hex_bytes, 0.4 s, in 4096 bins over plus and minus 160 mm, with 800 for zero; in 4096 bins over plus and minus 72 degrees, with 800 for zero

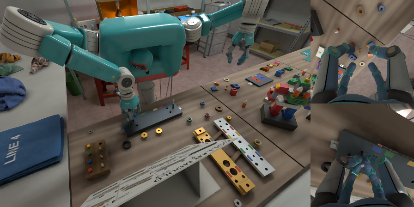R -129 512 467, 1 100 -1, 100 -1 9, 4, tips 0 -9 123, 9 0 123, 0 9 122, -9 0 123. L 364 319 628, 0 100 1, -96 0 -29, 40, tips 0 26 123, 27 0 123, 0 -27 123, -27 0 123. Base. Camera 576, -2 68 73, 100 3 0

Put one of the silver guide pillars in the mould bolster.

800800800800800800F0280075284D8F88008828008DB872708800882800800800800800800AF6800800800800800800800800800800800800800800800
